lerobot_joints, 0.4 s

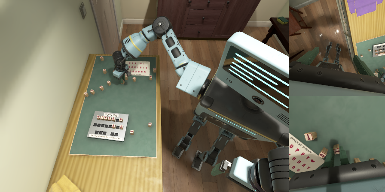R joints 79 133 -95 102 -69 55 -130, 76 -700 45, 1 0 -100, 100 1 1, 17. L joints 152 6 -80 66 -58 115 -109, 432 10 446, 0 0 -100, 0 -100 0, 110. Torso joints 427. Base. Camera 596 -184 949, -46 -29 -84, -54 84 0
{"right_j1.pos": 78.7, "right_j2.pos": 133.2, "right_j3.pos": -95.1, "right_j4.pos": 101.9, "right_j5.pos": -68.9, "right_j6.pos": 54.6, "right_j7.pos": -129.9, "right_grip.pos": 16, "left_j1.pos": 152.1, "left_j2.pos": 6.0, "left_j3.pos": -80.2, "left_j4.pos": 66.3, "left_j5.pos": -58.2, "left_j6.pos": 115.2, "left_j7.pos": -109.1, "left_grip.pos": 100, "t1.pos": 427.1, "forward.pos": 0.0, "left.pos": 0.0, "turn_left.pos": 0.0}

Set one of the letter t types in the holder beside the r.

{"right_j1.pos": 77.9, "right_j2.pos": 134.3, "right_j3.pos": -93.1, "right_j4.pos": 102.3, "right_j5.pos": -68.1, "right_j6.pos": 56.1, "right_j7.pos": -129.6, "right_grip.pos": 0, "left_j1.pos": 152.1, "left_j2.pos": 6.1, "left_j3.pos": -80.2, "left_j4.pos": 66.3, "left_j5.pos": -58.2, "left_j6.pos": 115.1, "left_j7.pos": -109.1, "left_grip.pos": 100, "t1.pos": 427.1, "forward.pos": -0.1, "left.pos": 0.0, "turn_left.pos": 0.0}
